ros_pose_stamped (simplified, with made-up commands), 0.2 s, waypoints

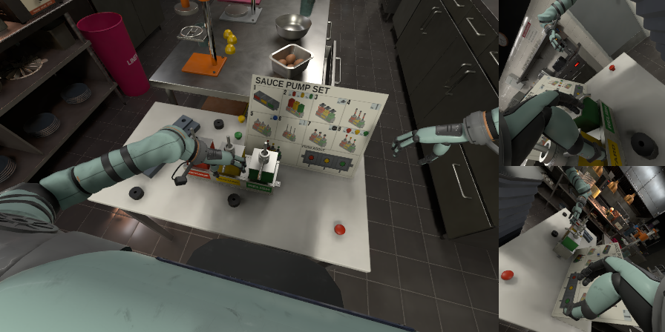R 440 -299 288, 0 0 -100, 26 97 0, 44, tips 12 11 105, 18 67 106, 3 67 106. L 359 150 170, 10 -17 -98, -38 90 -20, 70, tips 13 2 105, 20 -80 105, 5 -80 105. Base. Head 14 57. Camera 68 16 704, 52 13 -85, 24 -97 0
right_pose: {position: {x: 0.4400, y: -0.2989, z: 0.2876}, orientation: {x: -0.131, y: -0.991, z: 0.000, w: 0.001}}
right_gripper: {position: 0.0437}
right_thumb: {thumb_x: 0.0120, thumb_y: 0.0108, thumb_z: 0.1047}
right_index: {index_x: 0.0183, index_y: 0.0671, index_z: 0.1059}
right_middle: {middle_x: 0.0030, middle_y: 0.0672, middle_z: 0.1057}
left_pose: {position: {x: 0.3589, y: 0.1502, z: 0.1697}, orientation: {x: -0.200, y: 0.975, z: -0.095, w: 0.032}}
left_gripper: {position: 0.0698}
left_thumb: {thumb_x: 0.0130, thumb_y: 0.0021, thumb_z: 0.1045}
left_index: {index_x: 0.0199, index_y: -0.0805, index_z: 0.1050}
left_middle: {middle_x: 0.0051, middle_y: -0.0801, middle_z: 0.1054}
base: {forward: 0.0000, left: 0.0000, turn_left: 0.000}
head: {pan: 0.239, tilt: 0.994}

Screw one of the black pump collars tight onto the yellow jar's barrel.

right_pose: {position: {x: 0.4402, y: -0.2988, z: 0.2875}, orientation: {x: -0.131, y: -0.991, z: 0.000, w: 0.001}}
right_gripper: {position: 0.0442}
right_thumb: {thumb_x: 0.0122, thumb_y: 0.0105, thumb_z: 0.1047}
right_index: {index_x: 0.0182, index_y: 0.0671, index_z: 0.1059}
left_pose: {position: {x: 0.3424, y: 0.1434, z: 0.1224}, orientation: {x: -0.241, y: 0.969, z: -0.044, w: 0.018}}
left_gripper: {position: 0.0700}
left_thumb: {thumb_x: 0.0131, thumb_y: 0.0025, thumb_z: 0.1045}
left_index: {index_x: 0.0197, index_y: -0.0804, index_z: 0.1050}
left_middle: {middle_x: 0.0051, middle_y: -0.0803, middle_z: 0.1054}
base: {forward: 0.0000, left: 0.0001, turn_left: 0.000}
head: {pan: 0.237, tilt: 0.994}
